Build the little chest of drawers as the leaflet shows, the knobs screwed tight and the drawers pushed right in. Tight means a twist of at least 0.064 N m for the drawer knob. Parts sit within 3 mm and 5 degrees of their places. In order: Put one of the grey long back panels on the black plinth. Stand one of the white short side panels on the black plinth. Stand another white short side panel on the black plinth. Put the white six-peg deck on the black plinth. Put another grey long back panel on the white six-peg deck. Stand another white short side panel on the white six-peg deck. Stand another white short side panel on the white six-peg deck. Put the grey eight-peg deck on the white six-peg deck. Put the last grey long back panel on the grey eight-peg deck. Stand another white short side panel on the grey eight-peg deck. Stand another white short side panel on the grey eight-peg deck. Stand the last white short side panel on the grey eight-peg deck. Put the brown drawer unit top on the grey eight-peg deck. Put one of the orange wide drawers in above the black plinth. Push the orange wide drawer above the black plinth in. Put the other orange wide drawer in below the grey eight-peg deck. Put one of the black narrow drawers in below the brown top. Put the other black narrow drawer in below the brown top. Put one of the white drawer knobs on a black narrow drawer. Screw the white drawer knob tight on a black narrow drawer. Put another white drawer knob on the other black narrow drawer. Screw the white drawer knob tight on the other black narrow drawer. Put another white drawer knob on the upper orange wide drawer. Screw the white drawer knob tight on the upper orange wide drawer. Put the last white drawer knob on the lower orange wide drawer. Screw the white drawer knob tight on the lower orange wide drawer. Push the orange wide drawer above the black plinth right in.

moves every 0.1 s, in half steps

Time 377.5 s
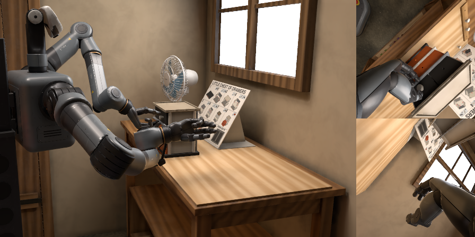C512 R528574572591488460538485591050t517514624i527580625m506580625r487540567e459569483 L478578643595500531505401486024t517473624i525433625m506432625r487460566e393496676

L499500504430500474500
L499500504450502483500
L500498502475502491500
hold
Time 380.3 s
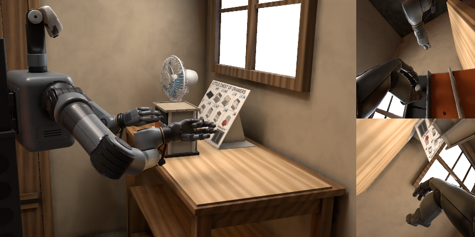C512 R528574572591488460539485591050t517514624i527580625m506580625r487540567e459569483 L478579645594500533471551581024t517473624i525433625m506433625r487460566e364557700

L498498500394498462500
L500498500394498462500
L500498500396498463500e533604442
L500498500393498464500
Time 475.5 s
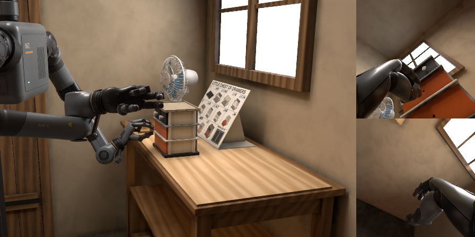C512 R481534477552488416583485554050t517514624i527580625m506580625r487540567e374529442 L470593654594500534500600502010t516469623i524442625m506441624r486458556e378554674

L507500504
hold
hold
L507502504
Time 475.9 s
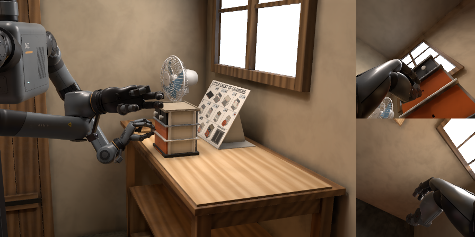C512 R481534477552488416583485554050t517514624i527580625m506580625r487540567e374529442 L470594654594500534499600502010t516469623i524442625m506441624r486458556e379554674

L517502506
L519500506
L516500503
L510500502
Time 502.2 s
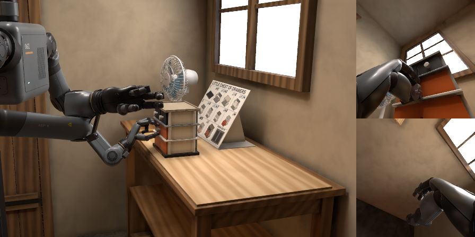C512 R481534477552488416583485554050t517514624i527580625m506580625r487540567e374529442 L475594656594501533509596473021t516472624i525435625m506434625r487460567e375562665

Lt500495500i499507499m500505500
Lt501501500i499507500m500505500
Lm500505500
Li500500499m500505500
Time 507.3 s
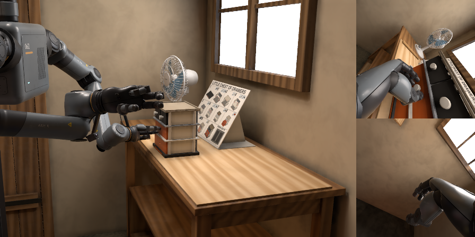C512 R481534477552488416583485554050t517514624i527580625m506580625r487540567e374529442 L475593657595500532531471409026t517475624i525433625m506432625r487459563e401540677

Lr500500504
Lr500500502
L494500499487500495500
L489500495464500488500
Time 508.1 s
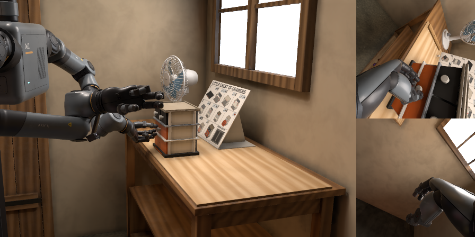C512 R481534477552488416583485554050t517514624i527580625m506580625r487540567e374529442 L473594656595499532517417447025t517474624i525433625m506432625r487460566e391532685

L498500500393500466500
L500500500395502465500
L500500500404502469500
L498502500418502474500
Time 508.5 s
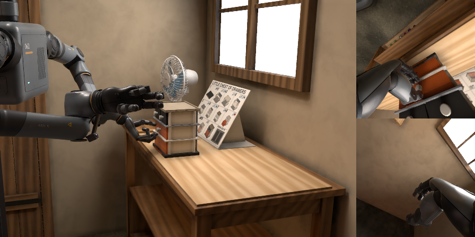C512 R481534477552488416583485554050t517514624i527580625m506580625r487540567e374529442 L473593656594499533492403521025t517474624i525433625m506432625r487460566e378518692

L500502500429502476500
L500502500437504478500
L500504502443502481500
L499504504447502482500
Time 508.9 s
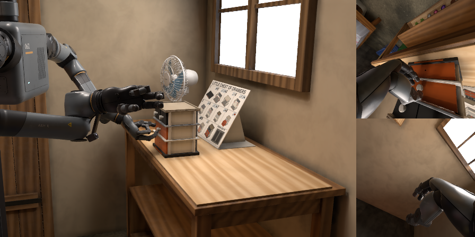C512 R481534477552488416583485554050t517514624i527580625m506580625r487540567e374529442 L473594655595499532477427564025t517474624i525433625m506432625r487460566e370518693

L499504504447502482500
L500504502441500481500
L502502500426500475500
L502500498412502471500
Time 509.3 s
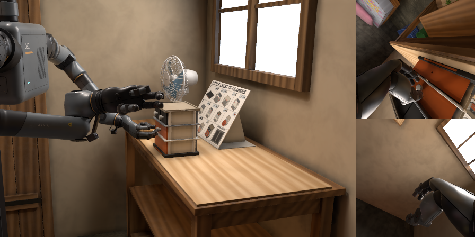C512 R481534477552488416583485554050t517514624i527580625m506580625r487540567e374529442 L473594656595499532469468590025t517474624i525433625m506432625r487460566e370520693

L500500498403502466500
L500500498395500465500
L500500498391500464500
L500500498391500464500
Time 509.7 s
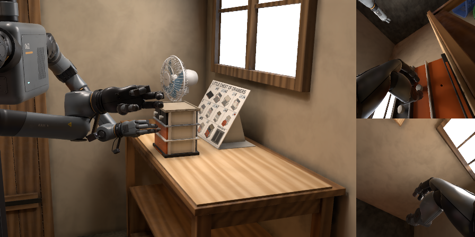C512 R481534477552488416583485554050t517514624i527580625m506580625r487540567e374529442 L473594656595499532471537588025t517474624i525433625m506432625r487460566e372536687

L500500498391500464500
L500498500391498464500
L500498502391496464500
L502500502395496465500
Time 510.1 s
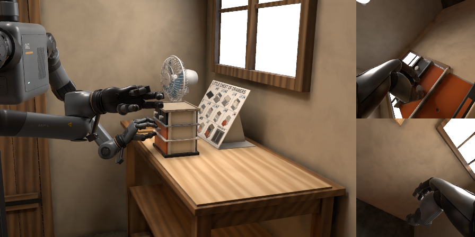C512 R481534477552488416583485554050t517514624i527580625m506580625r487540567e374529442 L473594655595500531490594531025t517474624i525433625m506432625r487460566e373555674

L509500504414498471500
L513500505437498480500
L513500507465496490500
L509502506488498497500
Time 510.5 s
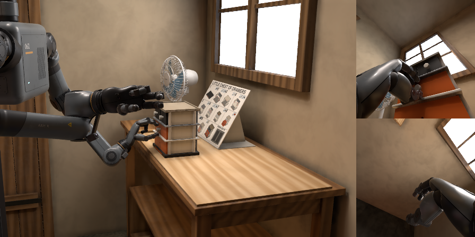C512 R481534477552488416583485554050t517514624i527580625m506580625r487540567e374529442 L474594656595500532508597475025t517474624i525433625m506432625r487460566e374562665

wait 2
L500500500
hold
Lt499497500i500504500m500503500
Lt499495500i499506500m500506500
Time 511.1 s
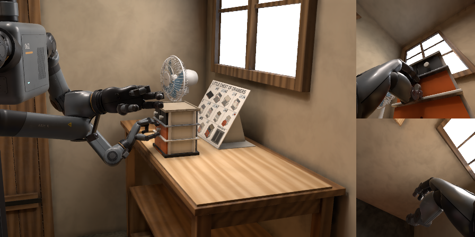C512 R481534477552488416583485554050t517514624i527580625m506580625r487540567e374529442 L475594656595500532509596473022t517472624i525434625m506433625r487460566e374562665

Lt500494500i499507500
Lt500499500i499507500m500506500
Li499507499m500506499
Li500502499m500506499
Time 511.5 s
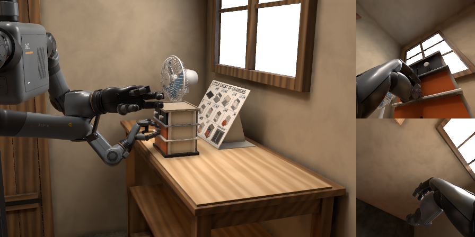C512 R481534477552488416583485554050t517514624i527580625m506580625r487540567e374529442 L475594656595500532509596473013t516471624i525441625m506441625r487460566e374562665

Lm500505500
Lt501495499i500503499m500500499
Lt501491498i500506499m500501499r500500499
Lt501489497m500502498r500500497
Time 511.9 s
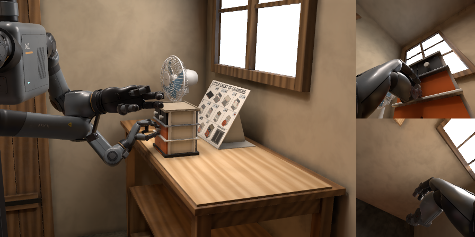C512 R481534477552488416583485554050t517514624i527580625m506580625r487540567e374529442 L475594656595500532509596474011t517469624i524442625m506442624r487460566e374562665

L500500500504500501500i499506498
L500500500523500507500t501491498m500504499r500500497
L500500500546500516500r500500497
L502500500574500525500r500500497
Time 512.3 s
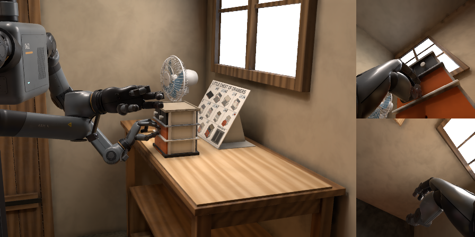C512 R481534477552488416583485554050t517514624i527580625m506580625r487540567e374529442 L475594656595500533501600497010t516469624i524442625m506443625r487460561e375560668

L502502500596500531500m500503498r500500497
L502502502607500536500t501489497i499507498m500504498r500500497
L502502502609500536500t501488497
L500502502609502536500r500499498
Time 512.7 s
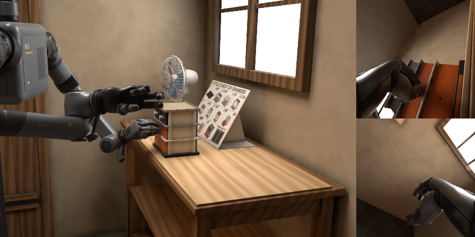C512 R481534477552488416583485554050t517514624i527580625m506580625r487540567e374529442 L476594656595499533477569568010t516469624i524442625m506443624r487460558e374546681

L502502502607502536500i499508497
L501500504608500538500r500499499
L499500504606500538500
L500500502597502534500r500499499
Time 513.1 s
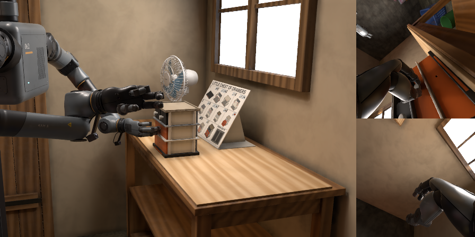C512 R481534477552488416583485554050t517514624i527580625m506580625r487540567e374529442 L476594657595499532468502595010t516469624i524442625m506443624r487458557e373526691

L502500502588502529500
L502498502574500526500e477486503
L500498500559500521500
L500498500548500515500
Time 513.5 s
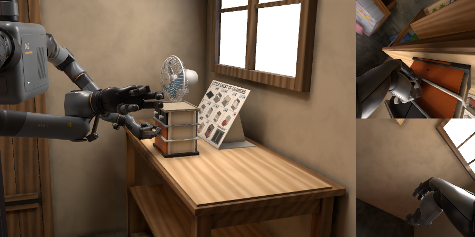C512 R481534477552488416583485554050t517514624i527580625m506580625r487540567e374529442 L476594657595500532473445579010t516469624i524442625m506443624r486458556e368521692

L502498500544502514500
L502496498544502514500
L502498498546500514500
L502498500556498516500
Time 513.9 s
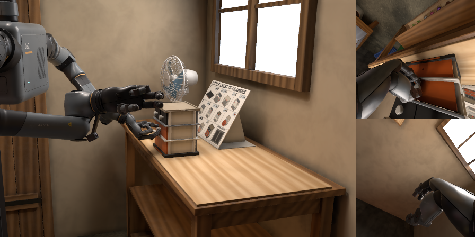C512 R481534477552488416583485554050t517514624i527580625m506580625r487540567e374529442 L476594657595500531482417553010t516469624i524442625m506443624r486458556e369521692

L501498504567498521500
L501498504578500525500
L501500504594498531500
L502498502605498535500
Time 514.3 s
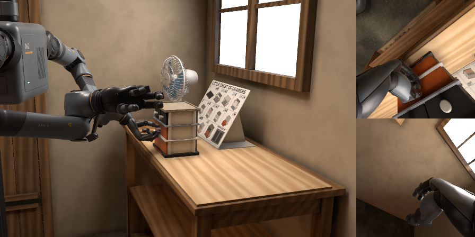C512 R481534477552488416583485554050t517514624i527580625m506580625r487540567e374529442 L476594657595499531498400503010t516469624i524442625m506443624r486458556e380522691

L502498500611498537500
L502498498611498537500
L500496498611498535500
L500496498601500532500
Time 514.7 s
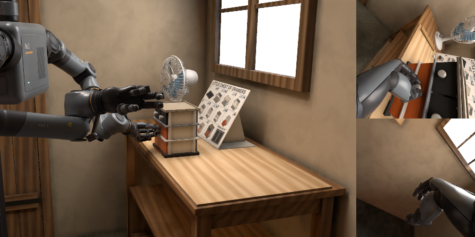C512 R481534477552488416583485554050t517514624i527580625m506580625r487540567e374529442 L476594657595501532526440424010t516469624i524442625m506443624r486458556e394536682

L502498498580500526500
L502498498554498516500
L500498498527498506500
hold
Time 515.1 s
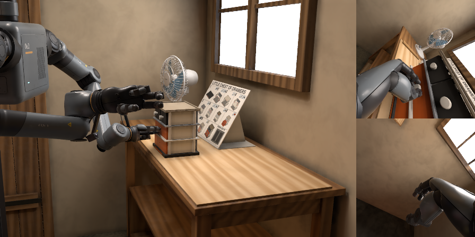C512 R481534477552488416583485554050t517514624i527580625m506580625r487540567e374529442 L476594657595501533531471409010t516469624i524442625m506443624r486458556e400541676

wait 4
Lt501490497i499506498
Lt501496499i500503499m500502499
Lt500501500i500499500m500499500
Lt500501500i500499500
Lt500502500i500498500m500498500
Lt500502500i500498500m500498500
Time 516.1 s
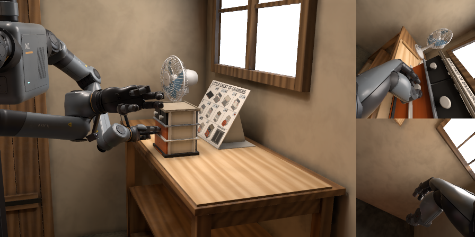C512 R481534477552488416583485554050t517514624i527580625m506580625r487540567e374529442 L476593657595500533531471410014t516471624i525440625m506441625r486458556e401541676

Lt500504500i500495500m500495500r500500501
Li501493500m500491500r500501505
Lt501502500m500493500r500501505
Lt501500500m500497500r500501505
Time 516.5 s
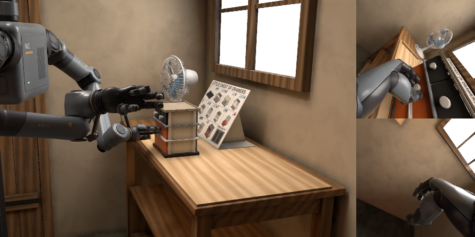C512 R481534477552488416583485554050t517514624i527580625m506580625r487540567e374529442 L476593657595500533531471409025t516474624i525434625m506433624r487459560e401541676

Lr500501505
Lr500501505
L498500500498500500500
L492500498481500494500
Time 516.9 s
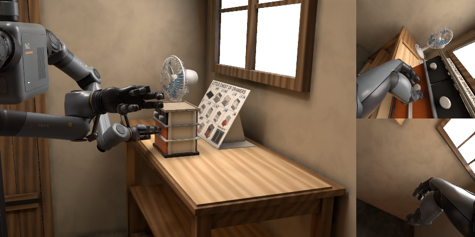C512 R481534477552488416583485554050t517514624i527580625m506580625r487540567e374529442 L475593657595500533531469410025t517474624i525433625m506433624r487460566e400541676

L486500497458500487500
L486500497431500477500
L490500500407500467500
L494500501395500465500
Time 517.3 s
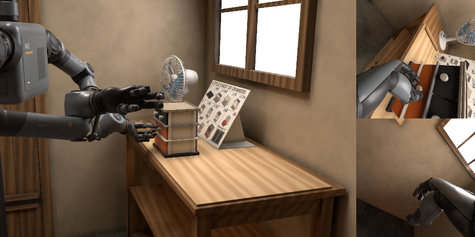C512 R481534477552488416583485554050t517514624i527580625m506580625r487540567e374529442 L473593656595500532519420443025t517474624i525433625m506433624r487460566e392536683

L498500500391500464500
L498500500393502464500
L500500500395502465500
L500502500404502469500
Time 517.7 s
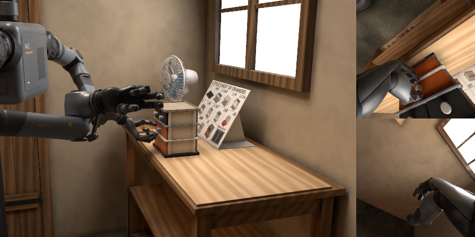C512 R481534477552488416583485554050t517514624i527580625m506580625r487540567e374529442 L473593656594499533493402518025t517474624i525433625m506433624r487460566e378522692

L500502500416504473500
L500502500427504476500
L498504500439502480500
L498504502447502482500
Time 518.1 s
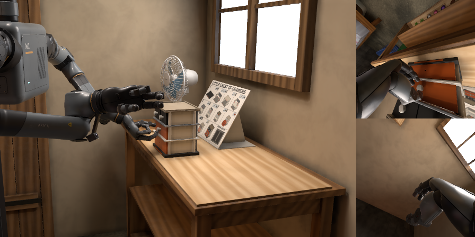C512 R481534477552488416583485554050t517514624i527580625m506580625r487540567e374529442 L473594655595499532478426564025t517474624i525433625m506433624r487460566e367520692

L499502504450502483500e480508498
L501504504452500483500
L503502503445500482500
L502502500427500476500
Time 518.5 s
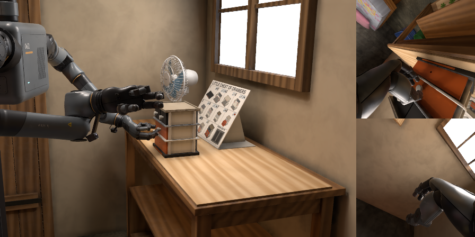C512 R481534477552488416583485554050t517514624i527580625m506580625r487540567e374529442 L473594656595499532470462587025t517474624i525433625m506433624r487460566e366521692

L502500500414502471500
L500500498403502468500
L500500498393500464500
L500500498389500463500
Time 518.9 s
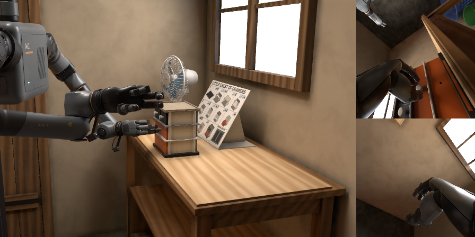C512 R481534477552488416583485554050t517514624i527580625m506580625r487540567e374529442 L473594656595500532471539588025t517474624i525433625m506433624r487460566e370532689

L500500498391500464500
L500500498391498464500
L500500500389498463500
L500498500391498464500
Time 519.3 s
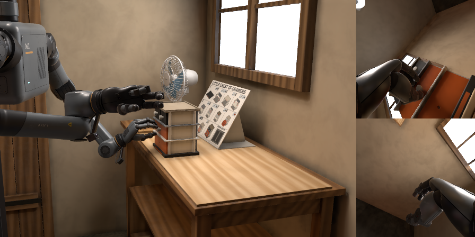C512 R481534477552488416583485554050t517514624i527580625m506580625r487540567e374529442 L473594655595500531490595530025t517474624i525433625m506433624r487460566e372552676

L502498502395496465500
L509500506414496473500
L515500507439496480500
L513502505469498491500
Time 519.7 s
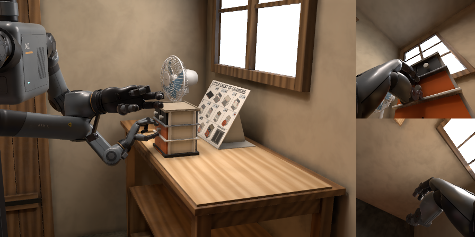C512 R481534477552488416583485554050t517514624i527580625m506580625r487540567e374529442 L475594656595500532509596475025t517474624i525433625m506433624r487460566e373562665

L507502506490498498500
L503500503
Lt499501500
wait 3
Lt500500499i500502499
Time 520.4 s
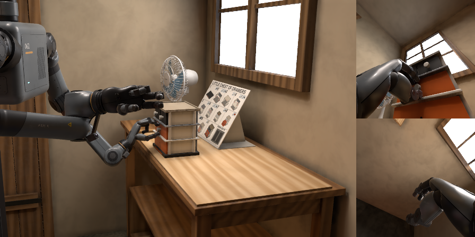C512 R481534477552488416583485554050t517514624i527580625m506580625r487540567e374529442 L475594656595500533509596473023t517472624i525433625m506433624r487460566e373563664

Lt500495500i499506500m500505500
Lt500496500
Li500505500m500505500
Lt500502500i499506500m500505500
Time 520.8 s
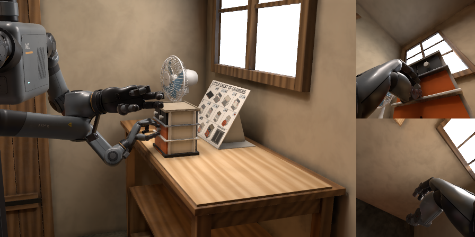C512 R481534477552488416583485554050t517514624i527580625m506580625r487540567e374529442 L475594656595500533509596473015t517470624i525439625m506438625r487460566e373563664

Lt500502500i499506500m500505500
Li500502500m500505500
Li500500499m500505500
Lt500497500i500504499m500501500
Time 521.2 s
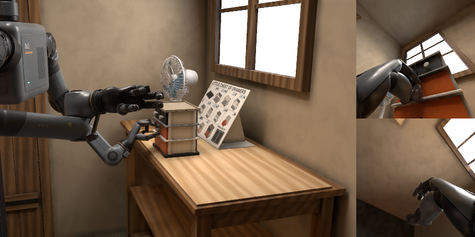C512 R481534477552488416583485554050t517514624i527580625m506580625r487540567e374529442 L475594656595500533509596473013t517472624i525442625m506443625r487460566e373563664

Lt501493498i499506498m500502498r500500499
Lt501489497i499508498m500504497r500500497
L500502500511500505500t501489497m500505497
L500502500530500511500t500494498i499506498m500503498r500500497
L500502500555500518500t500494499i499507498r500500497
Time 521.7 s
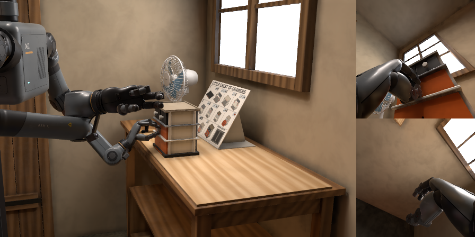C512 R481534477552488416583485554050t517514624i527580625m506580625r487540567e374529442 L475594656595500533505598483010t517469623i524443625m506443624r487460563e374562665

L500502502578500525500t501492498r500500497
L500502502592500530500t501491498i499508498m500504499r500500497
L502502502594500531500i499508497r500500497
L502502502595502533500
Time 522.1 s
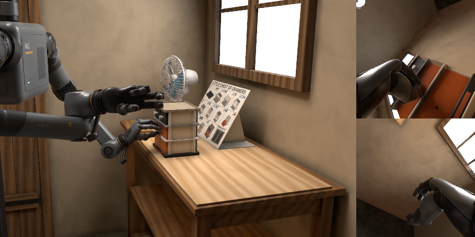C512 R481534477552488416583485554050t517514624i527580625m506580625r487540567e374529442 L476594656594499533488592537010t517469623i524443626m506443624r487460560e374551677

L502502502595502533500m500504498r500499498
L501502504596500531500
L501502504594500531500
L500500502582502528500r500499499
